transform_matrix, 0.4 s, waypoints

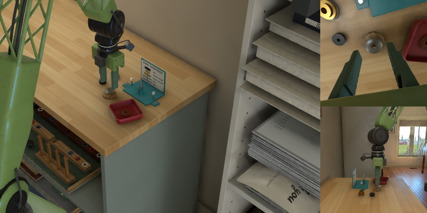R 624 34 48, 0 -1 -100, -24 -97 1, 47. Camera -538 -833 1130, 67 39 -63, 52 -86 3
matrix: 0.971 -0.237 -0.004 0.624 -0.237 -0.971 -0.007 0.034 -0.002 0.007 -1.000 0.048; gripper: 0.047

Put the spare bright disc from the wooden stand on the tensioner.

matrix: 0.972 -0.236 -0.001 0.625 -0.236 -0.972 -0.003 0.036 -0.001 0.003 -1.000 0.046
